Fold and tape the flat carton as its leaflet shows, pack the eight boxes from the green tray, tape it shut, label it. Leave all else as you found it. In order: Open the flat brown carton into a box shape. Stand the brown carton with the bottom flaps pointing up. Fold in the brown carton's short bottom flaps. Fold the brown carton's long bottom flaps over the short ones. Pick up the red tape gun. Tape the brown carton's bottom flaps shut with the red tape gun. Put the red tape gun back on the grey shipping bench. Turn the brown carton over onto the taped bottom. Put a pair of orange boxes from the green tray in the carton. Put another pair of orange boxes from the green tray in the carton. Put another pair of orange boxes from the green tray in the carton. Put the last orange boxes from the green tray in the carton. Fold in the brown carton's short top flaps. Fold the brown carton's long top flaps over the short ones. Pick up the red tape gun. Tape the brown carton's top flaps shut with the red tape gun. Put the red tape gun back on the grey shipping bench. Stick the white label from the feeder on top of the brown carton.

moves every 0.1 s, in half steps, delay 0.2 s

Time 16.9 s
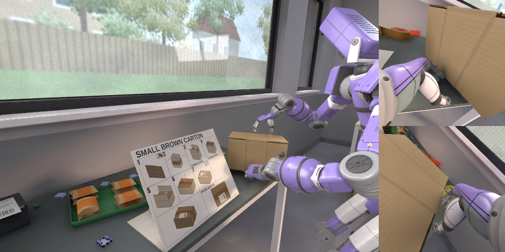C512 R613579546499600498405500530055t515511624i522582625m504582626r488582622e702561563 L592613485552558563577499437055t515488624i524418625m504418626r488417622e624565381

R493546478454502515500 L503498510527500480500
R495544485461502513500 L502498507521500484500i500499500
R498528493478500507500 L501500503512500492500
R501510498493500502500 Li499499501
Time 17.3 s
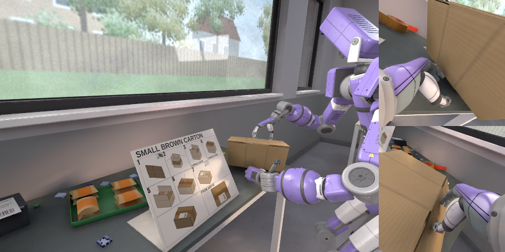C512 R610587539489593466405500530055t515511624i521582625m504582626r488582622e711566556 L593612489560534572577500436055t515488624i524418625m504418626r488417622e630572388

L500500500
Li498499500
hold
Li499500500
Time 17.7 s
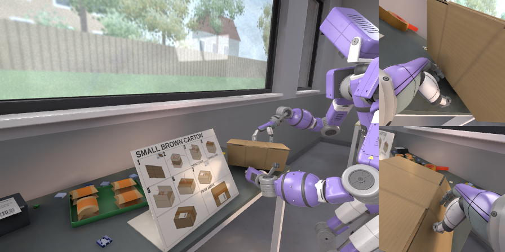C512 R610589538487591460405500530055t515511624i521582625m504582626r488582622e712567555 L593612489560531574577500437055t515488624i523418626m504418626r488417622e631573388

Li499500500
hold
hold
Li501500500
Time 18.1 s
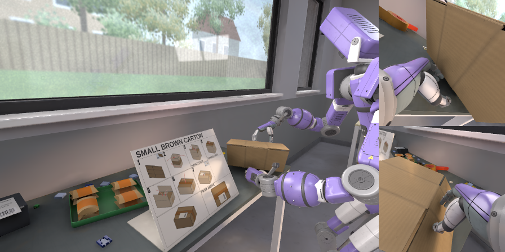C512 R610589538487591460405500530055t515511624i521582625m504582626r488582622e712567555 L593612489560531573577500437055t515488624i520418626m504418626r488417622e631573388

Ri499500500
hold
hold
hold
Ri501501500
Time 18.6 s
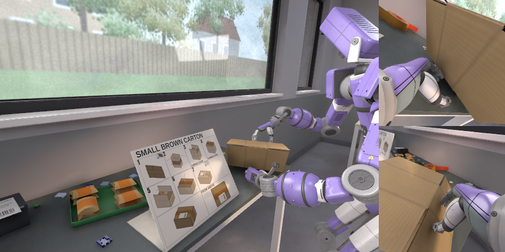C512 R610589538487591460405500530055t515511624i520582625m504582626r488582622e712567555 L593612489560531573577500437055t515488624i521418626m504418626r488417622e631573388

hold
hold
Li501500499
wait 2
Li501499500
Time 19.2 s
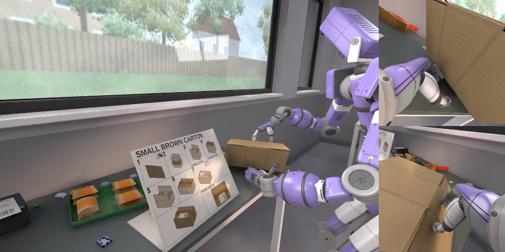C512 R610589538487591460405500530056t515511624i521582625m504582626r488582622e712567555 L593612489560531573577500437055t515488624i521419625m504418626r488417622e631573388

Ri500499500
Li501499501
hold
hold
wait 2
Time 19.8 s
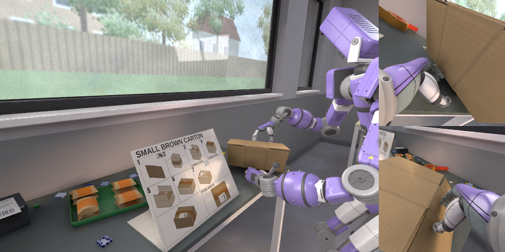C512 R610589538487591460405500530055t515511624i521582625m504582626r488582622e712567555 L593612489560531573577500437055t515488624i521418625m504418626r488417622e631573388

hold
hold
Li500499500
hold
hold
hold
hold
hold
hold
hold
Ri501500500
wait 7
Ri499500500
hold
hold
hold
hold
hold
Ri501500501
hold
hold
hold
hold
Ri500500499
hold
hold
hold
hold
hold
Ri500501500
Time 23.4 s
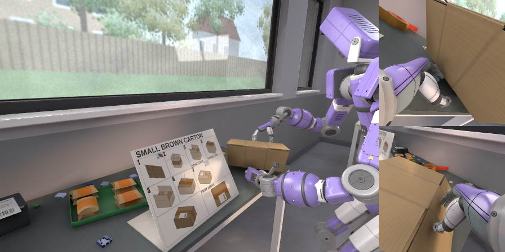C512 R610589538487591460405500530055t515511624i521582625m504582626r488582622e712567555 L593612489560531573577500437055t515488624i521418625m504418626r488417622e631573388

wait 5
Li500500499
hold
Ri500499500
Li501500501
hold
hold
hold
hold
Li500499500
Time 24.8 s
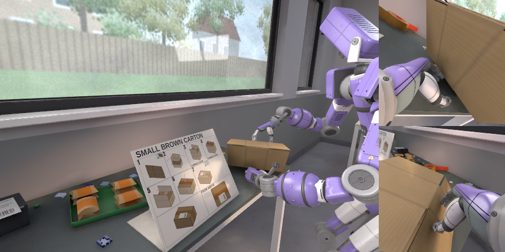C512 R610589538487591460405500530055t515511624i521582625m504582626r488582622e712567555 L593612489560531573577500437055t515488624i521419626m504418626r488417622e631573388

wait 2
Ri500500501
hold
R499498502502500501500 L501500503i501499500
R503486514512500496500 L503500510494500504500
R509472529524500492500 L505500515488500510500i501499500
R515460546536500488500i500500499 L505498521481500516500
R519456558542498486500 L508500524476500519500
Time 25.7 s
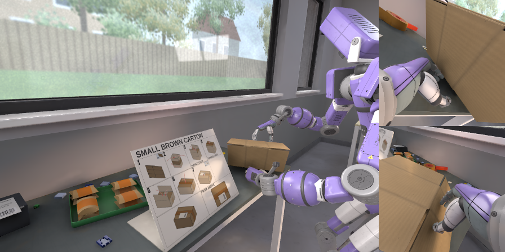C512 R611586542490594468405500530055t515511624i521582626m504582626r488582622e711565558 L594612491559536572577500436055t515488624i521418625m504418626r488417622e629572388

R522462568541498487500 L507498522473500522500e442454483
R522470574538500489500 L507498515472498524500
R522480572531500490500 L505498508472498524500
R522488568524500492500 L507498505475500521500i499500500e485486499
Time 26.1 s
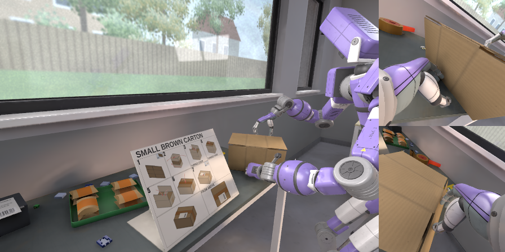C512 R616579556498600496405500530055t515511624i521582625m504582626r488582622e709555567 L595613495552558563578500437055t515488624i522418625m504418626r488417622e619563385

R513504556504498501500 L501492503481498516500
R502524539479498516500 L496486499488498510500
R495538526461498526500 L494476498i500501500
R490546522452496531500 L496472499
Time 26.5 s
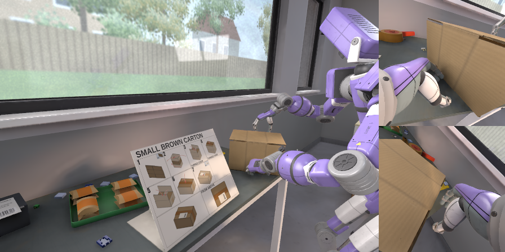C512 R618579568497600499404497529055t515511624i521582625m504582626r488582622e716552568 L595612495543572555578500438055t515488624i521418625m504418626r488417622e617562384

R488548521449496534500e521544455 L496470499
R487550519449498534500e504548455 L496470499501502498500
R487552519447498534500e484550456 L497470497
R487552519447498534500e465552457 L497470497503502499500
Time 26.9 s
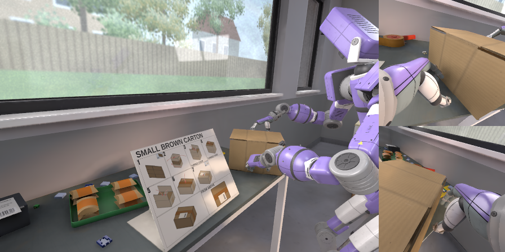C512 R615589571475590464406486530055t515511624i521582625m504582626r488582622e720560559 L594605495544572554578500437055t515488624i521418625m504418626r488417622e616560383

R486548514452498531500 L496472499
R488540510461498526500 L498476499
R492524505477498517500 L498486499501500498500
R497510503491498507500
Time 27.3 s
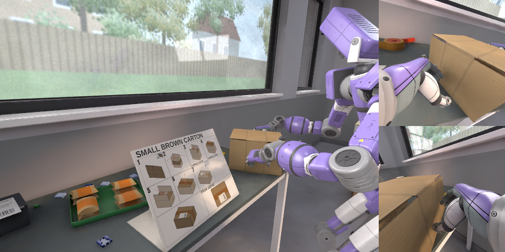C512 R612598573459565436409476535055t515511624i521582625m504582626r488582622e712570551 L594600494544571555577500437055t515488624i521418625m504418626r488417622e615558381

hold
hold
R501500498 L501500503
R498500493 L505500510
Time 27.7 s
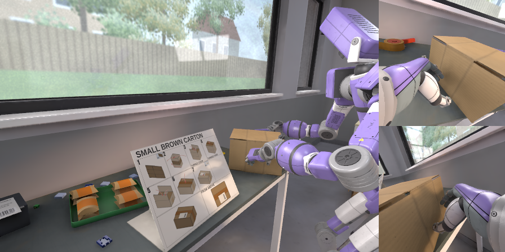C512 R611599573457561433410475535055t515511624i521582625m504582626r488582622e709571551 L594599494545571555577500437055t515488624i521418625m504418626r488417622e615558381

R494500487 L511500521500498500500
R494500483500498500500 L514500526
R494496483499498497500 L514496525500498500500
R492474486494500487500 L503474510
